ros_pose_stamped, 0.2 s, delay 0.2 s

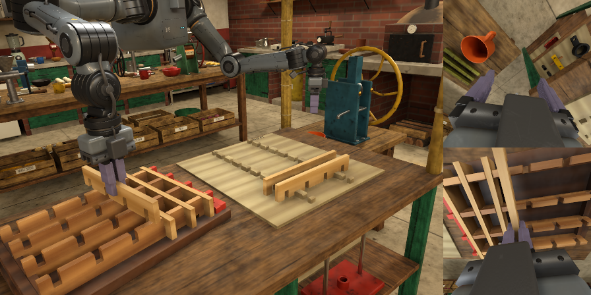R 248 -731 115, 0 0 -100, -43 -90 0, 11. L 607 117 68, 0 0 -100, 0 -100 0, 94. Base. Camera 661 -1262 435, -29 88 -36, 95 29 -6
right_pose: {position: {x: 0.2483, y: -0.7306, z: 0.1150}, orientation: {x: -0.976, y: 0.219, z: 0.000, w: 0.002}}
right_gripper: {position: 0.0113}
left_pose: {position: {x: 0.6068, y: 0.1173, z: 0.0676}, orientation: {x: 1.000, y: 0.000, z: 0.000, w: 0.000}}
left_gripper: {position: 0.0940}
base: {forward: 0.0000, left: 0.0000, turn_left: 0.000}

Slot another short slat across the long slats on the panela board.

right_pose: {position: {x: 0.2278, y: -0.7571, z: 0.1139}, orientation: {x: -0.971, y: 0.239, z: 0.002, w: 0.001}}
right_gripper: {position: 0.0004}
left_pose: {position: {x: 0.6070, y: 0.1176, z: 0.0682}, orientation: {x: 1.000, y: 0.000, z: 0.000, w: 0.000}}
